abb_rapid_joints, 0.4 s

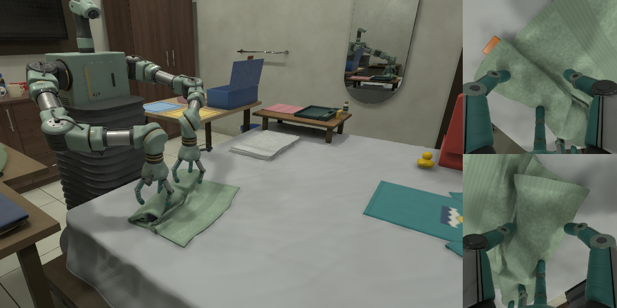R joints 65 25 -76 75 105 -109 -100, 550 -159 58, -7 0 -100, -100 -3 6, 88, tips 0 -53 146, 45 26 146, -43 27 146. L joints 79 10 -102 68 -118 90 35, 539 35 58, -7 1 -100, 100 4 -7, 92, tips 0 52 146, 48 -34 146, -45 -25 147. Torso joints 256. Base. Camera 1279 -788 597, -50 78 -37, 84 54 0
T_ROB_R: MoveAbsJ [65.3,25.0,-75.6,74.7,105.4,-108.9,-99.7], vmax, fine, tool0;
T_ROB_R: g_MoveTo 87.9;
T_ROB_R: Set_thumb [0.0,-52.7,146.5];
T_ROB_R: Set_index [45.2,25.8,146.2];
T_ROB_R: Set_middle [-43.3,27.2,146.3];
T_ROB_L: MoveAbsJ [78.8,9.7,-102.3,68.2,-118.4,89.6,35.2], vmax, fine, tool0;
T_ROB_L: g_MoveTo 92.2;
T_ROB_L: Set_thumb [0.0,51.6,146.4];
T_ROB_L: Set_index [47.8,-34.5,145.9];
T_ROB_L: Set_middle [-45.0,-25.4,146.7];
Set_torso [255.6];
Set_base [0.0,0.0,0.0];

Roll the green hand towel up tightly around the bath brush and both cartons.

T_ROB_R: MoveAbsJ [65.5,23.4,-74.8,71.2,102.8,-107.5,-101.9], vmax, fine, tool0;
T_ROB_R: g_MoveTo 87.3;
T_ROB_R: Set_thumb [0.0,-51.8,146.7];
T_ROB_R: Set_index [44.9,26.3,146.4];
T_ROB_R: Set_middle [-46.5,20.3,146.1];
T_ROB_L: MoveAbsJ [78.3,8.7,-102.2,64.2,-118.8,87.5,32.9], vmax, fine, tool0;
T_ROB_L: g_MoveTo 74.7;
T_ROB_L: Set_thumb [0.0,51.8,146.4];
T_ROB_L: Set_index [40.0,-21.8,146.9];
T_ROB_L: Set_middle [-45.4,-25.5,146.7];
